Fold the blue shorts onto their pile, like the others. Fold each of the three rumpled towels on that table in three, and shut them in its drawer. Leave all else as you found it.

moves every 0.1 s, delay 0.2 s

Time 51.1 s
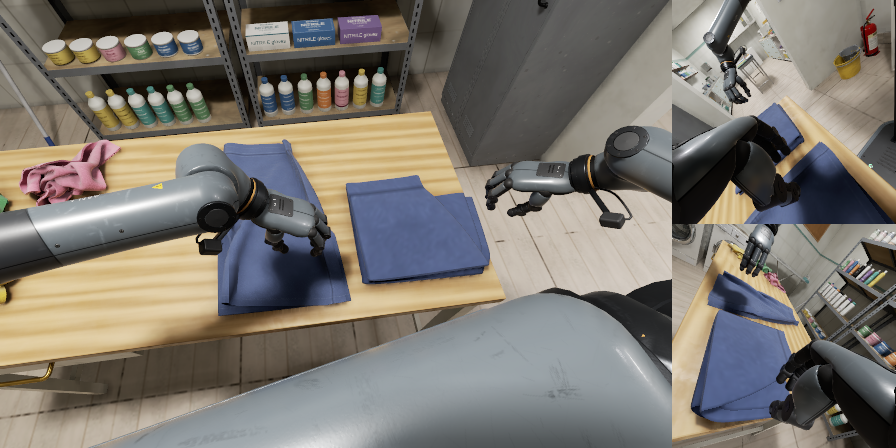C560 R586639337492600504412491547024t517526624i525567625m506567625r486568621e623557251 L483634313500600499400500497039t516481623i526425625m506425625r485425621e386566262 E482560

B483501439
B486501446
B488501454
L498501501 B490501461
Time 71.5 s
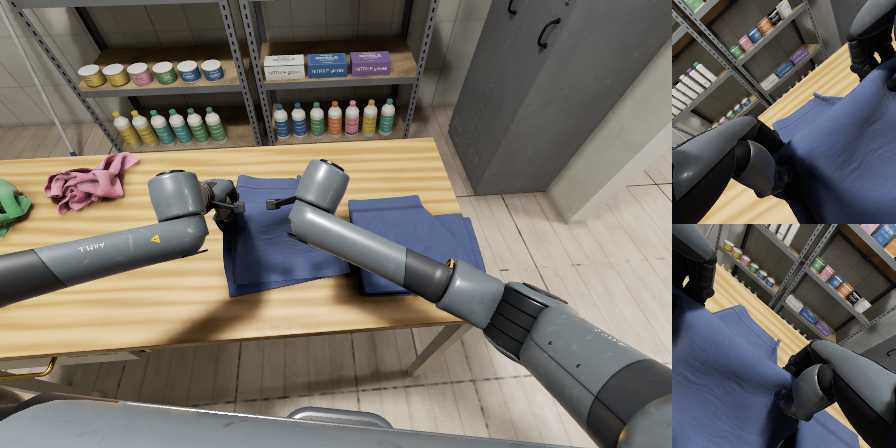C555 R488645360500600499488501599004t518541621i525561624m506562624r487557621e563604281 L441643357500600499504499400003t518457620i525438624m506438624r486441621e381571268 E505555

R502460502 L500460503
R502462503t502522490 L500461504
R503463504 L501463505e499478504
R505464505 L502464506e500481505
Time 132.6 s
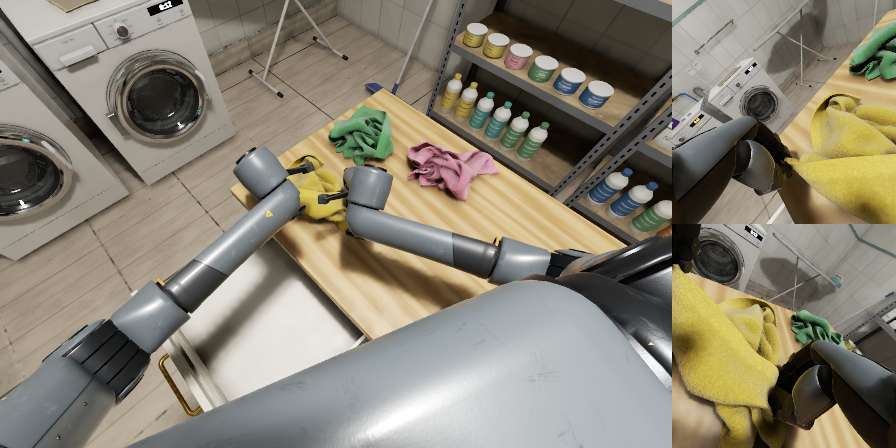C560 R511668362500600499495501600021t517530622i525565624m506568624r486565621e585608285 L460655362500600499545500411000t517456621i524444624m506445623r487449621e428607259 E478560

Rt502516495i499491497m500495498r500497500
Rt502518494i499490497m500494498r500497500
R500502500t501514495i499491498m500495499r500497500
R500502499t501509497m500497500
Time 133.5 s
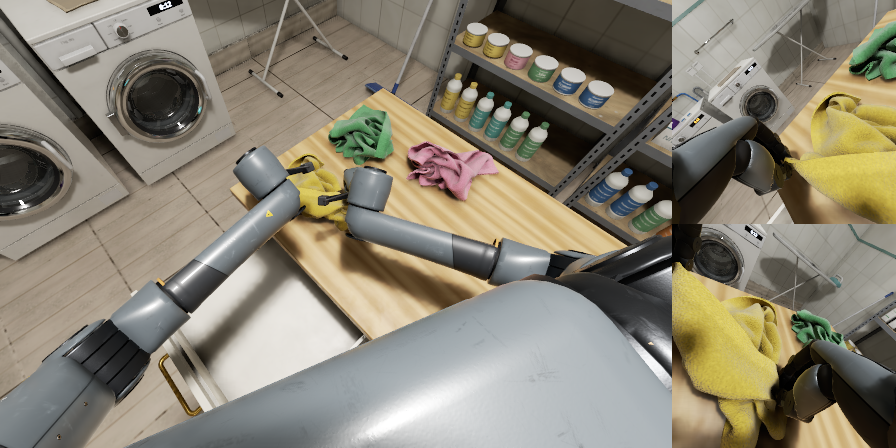C560 R511669361500600500495500600001t517543620i525559624m506561623r486559621e585608284 L460655362500600499545500411000t517456621i524444624m506445623r487449621e427607259 E478560

Rt500498502i500498500
Rt501500500i500497499m500499500r500499500
R501503499t501503499i500495498m500498499r500499500
Rt502510496i499491497m500495499r500498500
R500502499t502514494i499489496m500494498
Rt503518492i499486495m500494498
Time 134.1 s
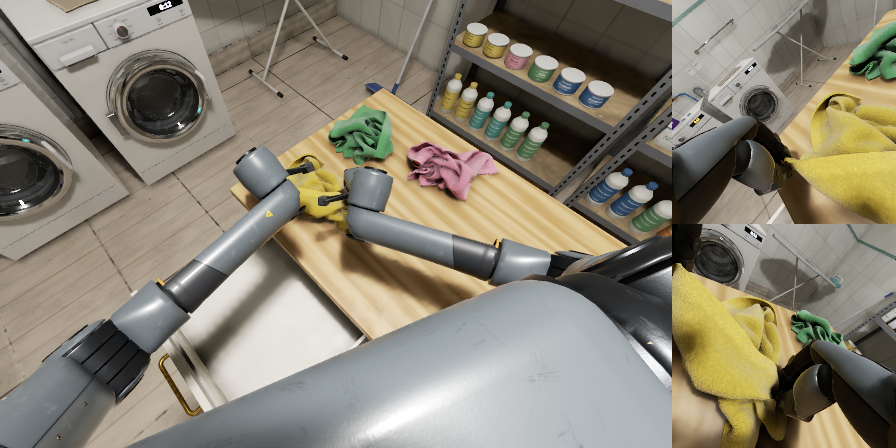C560 R511669361500600500495500600000t517542620i525559624m506560623r487557621e585608284 L460655362500600499545500411000t517456621i524444624m506445623r487449621e428607259 E478560

R500503499t503519491i499485494
Rm500495498r500499500
Ri499484494
Rr500499500
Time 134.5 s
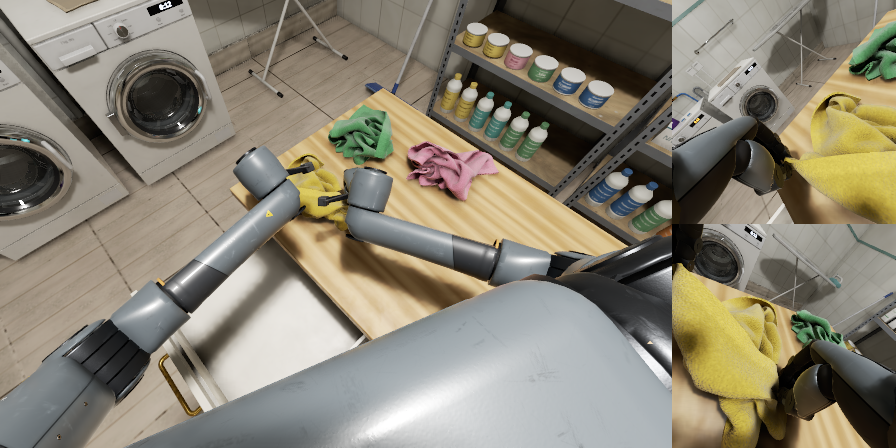C560 R511669361500600500495500600000t516547619i525558624m506556622r487555621e585608284 L460655362500600499545500411000t517456621i524444624m506445623r487449621e427607259 E478560

Rm500496499r500499500
Rt504512494
Rr500499500
Rt504513494i499487495m500495498
Rr500499500
R501501499
R501498499r500499500 L500500500
R500492500t504514493i499486494m500495498 L500499500
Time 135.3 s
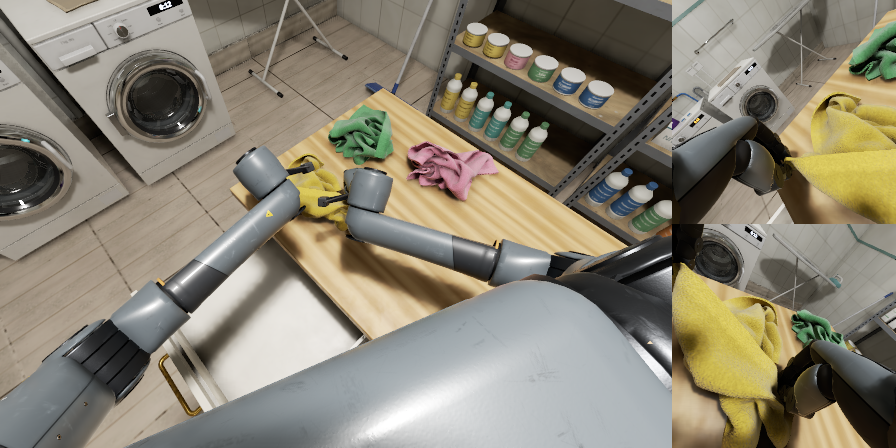C560 R511669361500600500495500600000t516550618i524554623m506554623r487553621e585608284 L460655362500600499545500411000t517456621i524444624m506445623r487449621e427607259 E478560

R500484501 L500497500
R500478500 L500495499
R501474500r500499500 L500493499e496498501
R500473500500499500500t501489505i500500501m500500501r500497500 L501492499e493496502
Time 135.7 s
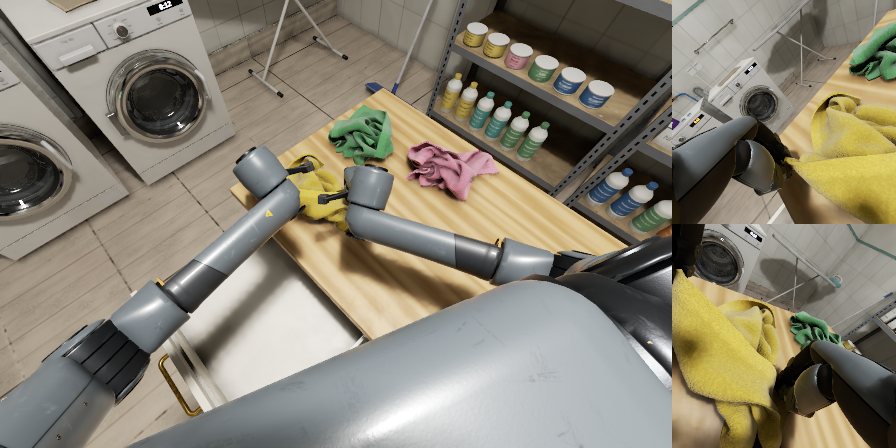C560 R511665360500600500495500600000t516551618i524555624m506555623r487552621e586607283 L460655361500600499545499411000t517456621i524444624m506445623r487449621e427607259 E478560

R500483500t501492505i500498501m500498501r500495500 L501494499
Ri500497501r500499500
Rt501497502i500497499m500499500r500502500 L500500500
R500500500t501506498i499493497m500497499r500503500 L500500500
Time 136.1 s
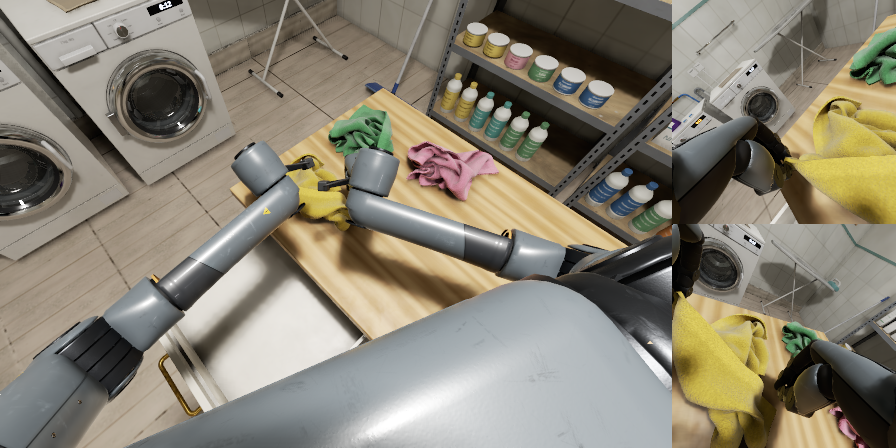C560 R511655361500600500494500600000t516546621i524556625m506555624r487550621e588605285 L461652361500600500545500411000t517456621i524444624m506445623r487449621e426606260 E478560

Rt501502500i500496499m500499500
Rt501502500i500497499
hold
Ri500496498m500498499
R500499500i500496499 L500499500
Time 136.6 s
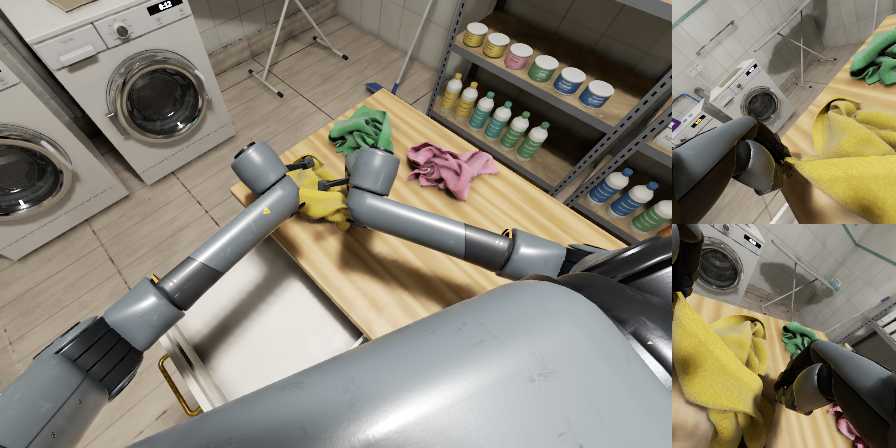C560 R511655361500600500494500600000t516543623i524554625m506553625r487552621e588605285 L461652361500600499545500411000t517456621i524444624m506445623r487449621e426606260 E478560

R503496499500499501500 L501494500
R506491498500498502500 L502488500
R510486498500497504500t501500499i500498499m500501500r500501500 L503480501500501500500
R513482498499496505500t500498500i500500499r500502500 L504474502
R514478497499494506500t500491500i501507500m500507500r499508500 L504468502500501500500
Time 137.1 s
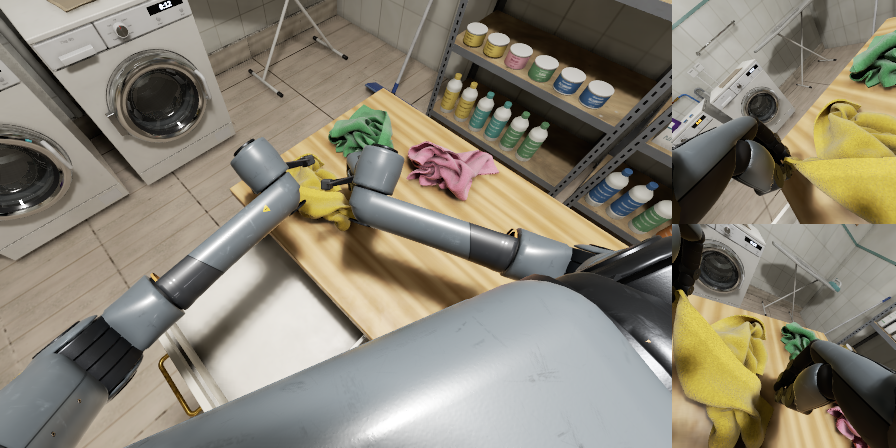C560 R512654360498600500493500600000t516543623i524553625m506553624r487552621e590604284 L461649361500600499545499411000t517456621i524444624m506445623r487449621e426605260 E478560

R515476498499494507500t500496501i500502500m500503500r500504500 L505464502
R516477499499494507500t500492500i501507500m500507500r499508500 L505462501500501500500e494489511
R515478500499494507500t500497500i500502500m500502500r500502500 L504462500501502500500e491487511
R514479502498495508500t500493500i501507500m500507500r499507500 L503463499503502501500e493489508
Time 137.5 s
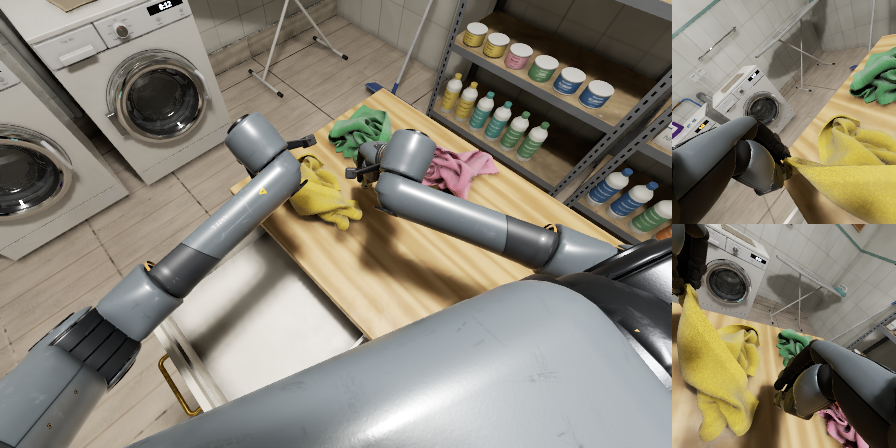C560 R518645359489599498485500599004t516537623i524557625m506557624r487557621e599598281 L463636362500600499543499410000t517456621i524444624m506445623r487449621e425603263 E478560

R514480503497496510500t500498500i500502500m500502500r500502500 L503462498504501502500e496492506
R514480504497497510500t500494500i501506500m500506500r499506500 L503461498505501502500e497493507
R514481505497497510500t500498500i500502500m500502500r500502500e516477496 L504462498505501502500e497493507
R514482505497496510500t500494500i501506500m500505500r500505500e514477497 L504462498506501503500
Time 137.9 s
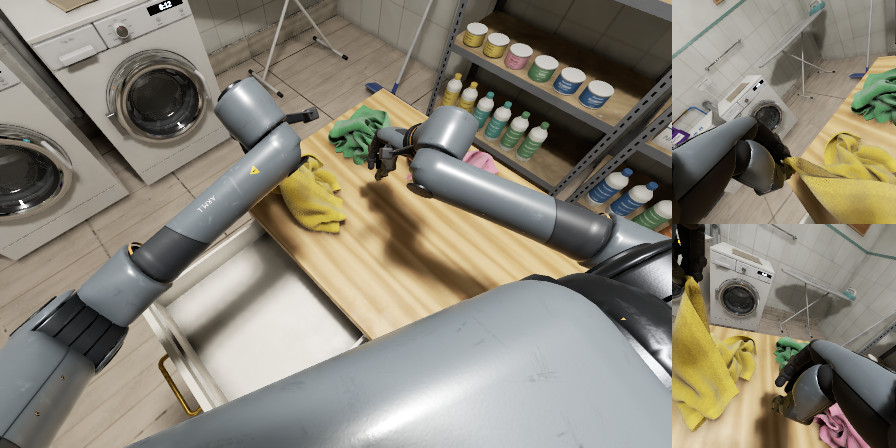C560 R523636360479598495478500598013t516532624i525561625m506562624r486562621e608589277 L464622361499600503541503409000t517456621i524443624m506445623r487449621e422599266 E478560

R514482506497496510500t501498500i500502500m500502500r500502500e511480496 L503462497506501503500
R513483506497497510500t501494500i500505500m500505500r500505500e509482497 L503462497505501503500
R513483506497497509500t500498500i500502500m500502500r500502500 L503462497505501502500
R512484505497497509500t500495500i500505500m500505500r500505500 L503462497506501502500
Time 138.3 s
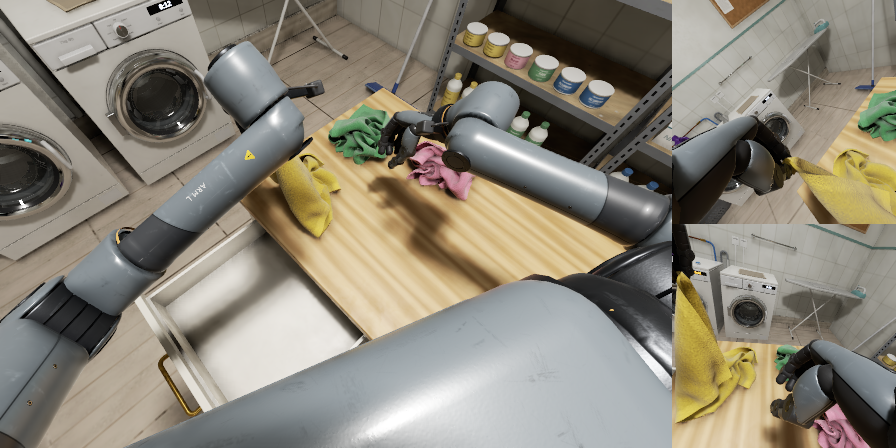C560 R529628361465593489472501596022t516528624i525566625m506566624r486566621e613580275 L466605360495599511540512409000t517456621i524443624m506445623r487449621e421595269 E478560

R510485505497497510500t500498500i500502500m500502500r500502500 L503462498506501503500
R509486504497497510500t500495500i500504500m500505500r500505500 L503462498506501503500
R507486503497497510500t500498500i500501500m500502500r500502500 L502463498505501502500
R504486502496497510500t500495500i500504500m500504500r500504500 L501464499505501502500
